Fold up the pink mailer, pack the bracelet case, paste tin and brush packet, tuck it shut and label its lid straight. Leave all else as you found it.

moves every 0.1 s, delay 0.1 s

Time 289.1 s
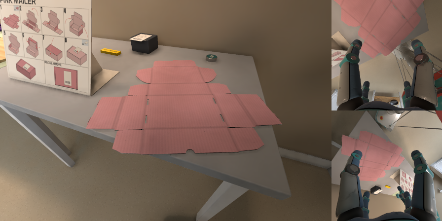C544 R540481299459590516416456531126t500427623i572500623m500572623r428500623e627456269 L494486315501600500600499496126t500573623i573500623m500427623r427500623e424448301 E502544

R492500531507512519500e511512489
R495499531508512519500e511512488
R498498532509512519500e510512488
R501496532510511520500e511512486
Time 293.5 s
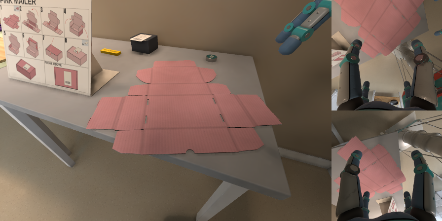C544 R554518299482598499404482479126t500427623i572500623m500572623r428500623e628459268 L494486315501600500600499496126t500573623i573500623m500427623r427500623e424448301 E502544

hold
hold
hold
hold
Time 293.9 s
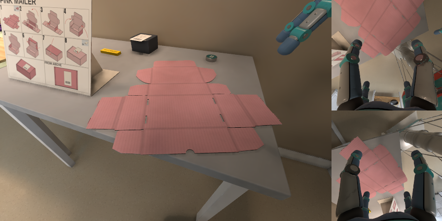C544 R555518299482598499404483480126t500427623i572500623m500572623r428500623e628459268 L494486315501600500600499496126t500573623i573500623m500427623r427500623e424448301 E502544

R500498498
hold
R500498498
hold
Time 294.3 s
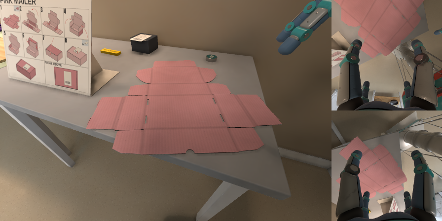C544 R555518299482598499404482479126t500427623i572500623m500572623r428500623e628459268 L494486315501600500600499496126t500573623i573500623m500427623r427500623e424448301 E502544

R500498499
hold
hold
Li505500498r495500498
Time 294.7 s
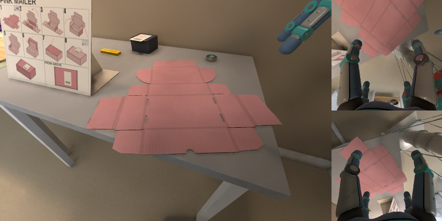C544 R555518299482598499404482479126t500427623i572500623m500572623r428500623e628459267 L494486315501600500600499496126t500573623i573500623m500427623r427500623e424448301 E502544

Li512500494r488500494
Li516500491r484500491
Li514500492r486500492
Li511500492r489500492
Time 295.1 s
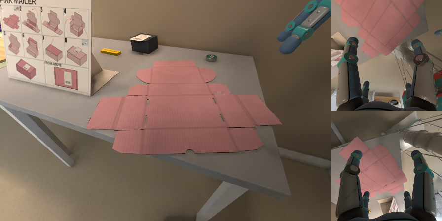C544 R555518299482598499404482479126t500427623i572500623m500572623r428500623e628459267 L494486315501600500600499496126t500573623i585500617m500427623r415500617e424448301 E502544

Li509500493r491500493
hold
hold
Ri501500500r499500500 Li502500498r498500498
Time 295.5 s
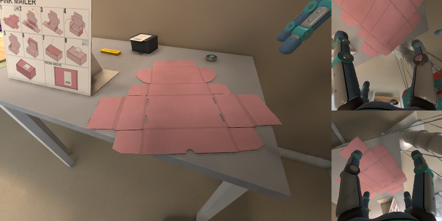C544 R555518299482598499404483479126t500427623i572500623m500572623r428500623e628459267 L494486315501600500600499496126t500573623i595500610m500427623r405500610e424448301 E502544

Ri506500498r494500498
Ri512500494r488500494
Ri518500489r482500489
Ri517500489r483500489
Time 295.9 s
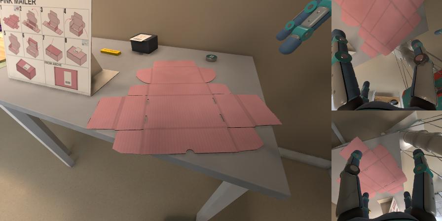C544 R555518299482598499404482479126t500427623i580500620m500572623r420500620e628459267 L494486315501600500600499496126t500573623i596500608m500427623r404500608e424448301 E502544

Ri513500491r487500491
Ri507500494r493500494
hold
Ri502500498r498500498
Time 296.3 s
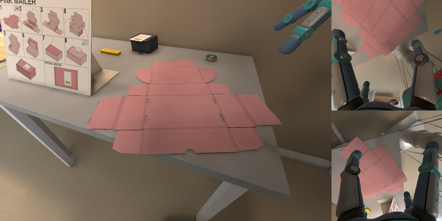C544 R555518299482598499404482479126t500427623i595500610m500572623r405500610e628459267 L494486315501600500600499496126t500573623i596500608m500427623r404500608e424448301 E502544

R500502500t500506500m500494500 L498502497500496500500t500494500m500506500
R502514503500503501500t500512500m500488500 L493510493500483499500t500488500m500512500
R504527507499505502500t500512500m500489500 L488519489500471498500t500488500m500512500
R506540511498507503500t500510499m500490499 L487523488500466497500t500490500m500511500
